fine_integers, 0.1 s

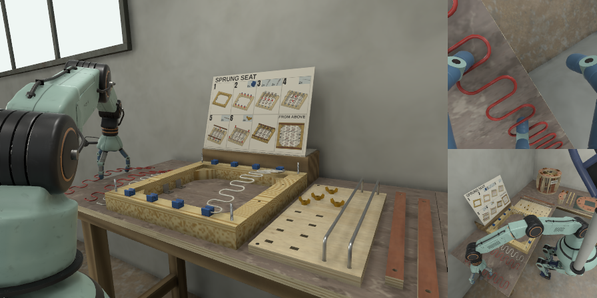R 443 554 17, 0 21 -98, 87 49 10, 115, tips 0 -68 147, 55 32 147, -56 33 147. Base. Camera -200 -458 283, 81 56 -18, 56 -83 -4
44299,55391,1727,-15130,-26183,-2720,11501,0,-6831,14697,5463,3161,14685,-5633,3262,14667,0,0,0

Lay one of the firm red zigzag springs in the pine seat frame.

44301,55393,1734,-15131,-26185,-2720,9371,0,-6158,14791,4763,2761,14785,-4821,2731,14764,17,3,-1
